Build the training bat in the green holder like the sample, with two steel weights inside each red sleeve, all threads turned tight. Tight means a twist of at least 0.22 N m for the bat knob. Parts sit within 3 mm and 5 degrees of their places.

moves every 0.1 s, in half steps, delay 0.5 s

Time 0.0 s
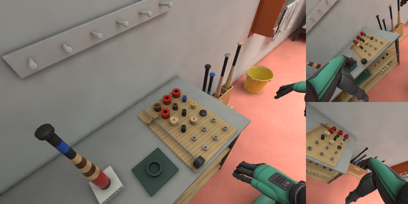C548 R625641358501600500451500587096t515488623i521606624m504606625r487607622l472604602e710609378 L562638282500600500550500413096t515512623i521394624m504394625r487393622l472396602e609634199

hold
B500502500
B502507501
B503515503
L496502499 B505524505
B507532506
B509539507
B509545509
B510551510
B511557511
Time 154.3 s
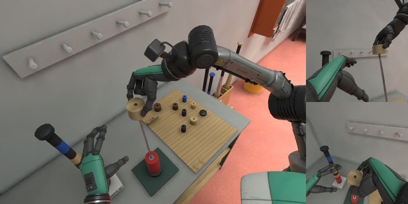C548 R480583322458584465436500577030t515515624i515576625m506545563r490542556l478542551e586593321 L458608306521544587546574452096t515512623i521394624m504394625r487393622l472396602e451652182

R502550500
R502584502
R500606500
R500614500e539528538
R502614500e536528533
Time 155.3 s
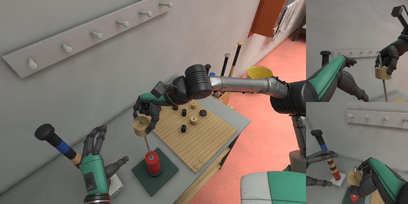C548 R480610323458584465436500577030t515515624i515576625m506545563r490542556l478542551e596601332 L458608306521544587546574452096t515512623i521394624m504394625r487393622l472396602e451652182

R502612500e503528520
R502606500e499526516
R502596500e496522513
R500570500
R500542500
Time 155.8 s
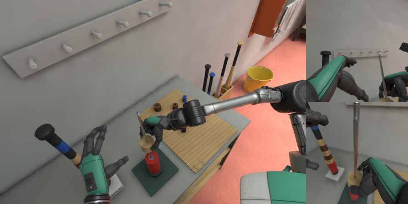C548 R479640323458584465436500577030t515515624i515576625m506545563r490543556l478542551e599608338 L458608306521544587546574452096t515512623i521394624m504394625r487393622l472396602e451653182

R502518500
hold
hold
hold
hold
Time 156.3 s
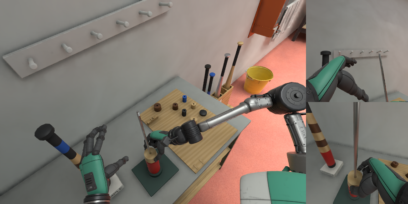C548 R479662324458584465436500577030t514515624i515576625m506545563r490543556l478542551e598613341 L458608306521544587546574452096t515512623i521394624m504394625r487393622l472396602e451652182

hold
Rt500511499i502489499
R500500500t500502500i500498500
Rt500499500i500501500
R503498504t500499500
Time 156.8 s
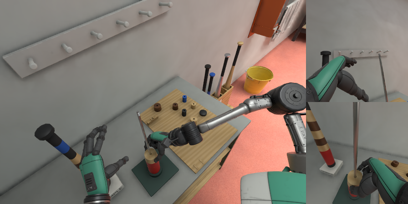C548 R479662324458584465436500577030t515515624i515576625m506545563r490543556l478542551e598613342 L458608306521544587546574452096t515512623i521394624m504394625r487393622l472396602e451652182

R517492515t500498500i500502500
R536484531t500498500i500502500
R556478554500504502500t500493500i500507500m500499503r500499502l500499502
R563478573500510502500t500493500i500508500m500499506r500498504l500499503e572512504
R546494582500522500500m500500506r500498507l501498506
R521512578500532498500i500503500m500500506l501500504
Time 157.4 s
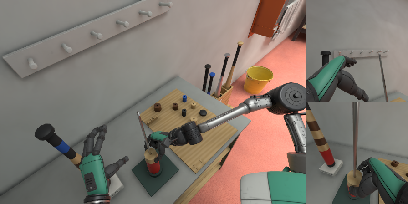C548 R480662325458584465436500577034t516513624i515579625m506545563r490543556l478542551e600614342 L458608306521544587546574452096t515512623i521394624m504394625r487393622l472396602e451653182

R502526573500538498500m500500505r500500503l500500502
R495530570500540500500m500499504r500500502l500500502
R495530568500540500500r500500502
R497530567500540500500
R495528566502540500500m500500501r500500501l501500501e464498500
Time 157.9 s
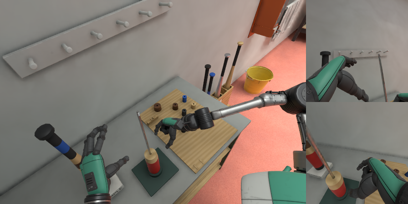C548 R492659342453584471448500585045t515506624i515587626m506544570r490541563l478540556e613616343 L459608306520544587546574452096t515512623i521394624m504394625r487393622l472396602e451652182

R493530566502540500500r500499501e459496499
R493530566502540500500l500500501
R493530566500540500500l500499501
R493530566500540500500
R493530566500540500500
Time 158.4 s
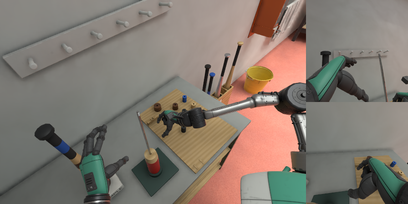C548 R491667361446584489480500598045t516505624i515588626m506543574r490541565l478540558e607617344 L459608306520544587546574452096t515512623i521394624m504394625r487393622l472396602e451652182

R493530568502540500500
R493530568502540498500
R493530566500538498500
R493530566500538500500
R493530568500540500500
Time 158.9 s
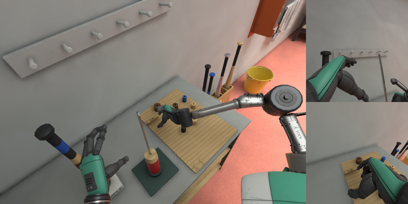C548 R489675379446584508515501599045t516505624i515588626m506543574r490540566l478539559e595619344 L458608306520544587546574452096t515512623i521394624m504394625r487393622l472396602e451652182

R492532572502540500500
R489532583502534500500
R487532593502526500500
R490526585500516500500
R494520564
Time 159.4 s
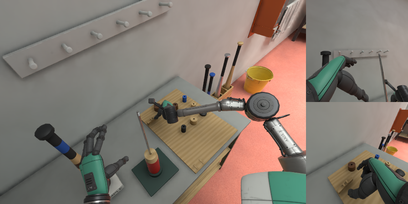C548 R488683397452584526548501588045t516505624i515588626m506543574r490540566l478539559e580626342 L458608306520544587546574452096t515512623i521394624m504394625r487393622l472396602e451652182

R498510539502502502500
R499504520
hold
hold
hold
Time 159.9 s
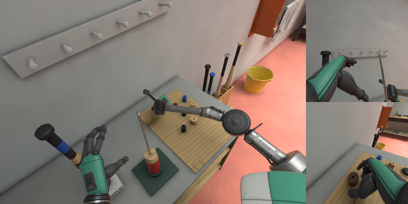C548 R486690417459584534565501576045t516505624i515588626m506543574r490540566l478539559e561641336 L458608306520544587546574452096t515512623i521394624m504394625r487393622l472396602e451652182

hold
hold
hold
hold
R502516498t499505500i500496500
R501530496
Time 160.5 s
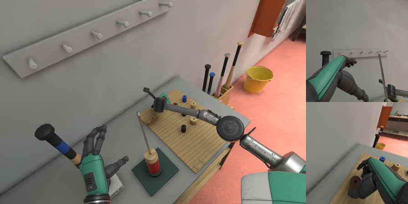C548 R486690420458584535565500576045t516505624i515588626m506543574r490540566l478539559e559644334 L458608306521544587546574452096t515512623i521394624m504394625r487393622l472396602e451652182

R501538494t500505500i500496500
R501532494t500504500i500496500
R501526496t500504500i500496500
R502518498t500503500i500495500
Rt500503500i500495500
R500502500t500503500i500495500
Rt500504500i500495500
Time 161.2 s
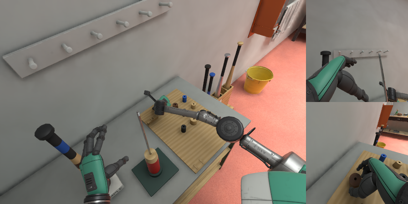C548 R486697419458584535565500576037t515511624i515583626m506543574r490540566l478539559e560646335 L458608306520544587546574452096t515512623i521394624m504394625r487393622l472396602e451652182

Rt500504500i500494500
Rt500504500i500499500
Ri500496499
Rt501510499i501489498m500500497r500501498l501501498
Rt501516497i502482496r500500497
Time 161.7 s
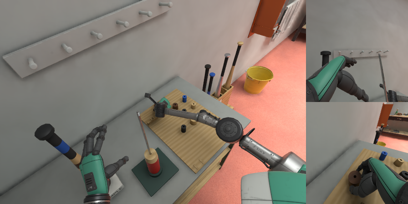C548 R486699419458584535565500576028t515516624i515575626m506543574r490540566l478539559e559647335 L458608306520544587546574452096t515512623i521394624m504394625r487393622l472396602e451652182

Rt501517496m500500497r500500497l501500497
Rt501519496i502482496m500500497r500500497l501500498
R500494500m500500497r500500497l500500498
R500474500m500500497r500500497l500500498
R500448498m500500497r500500497l500500498
R501418492500496500500
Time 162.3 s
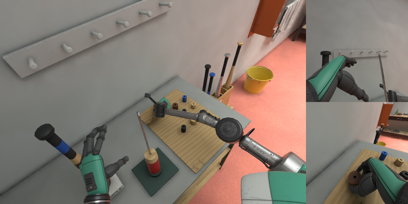C548 R486699419458584535565500576025t515518624i515573625m506543572r490540564l479540558e559647335 L458608306521544587546574452096t515512623i521394624m504394625r487393622l472396602e451652182

R501400482500490498500m500500497r500501497l500501498
R501388471500482500500
R499392458500476500500
R501398447500468500500m500501498r500501499l500501499
R498402438500464500500
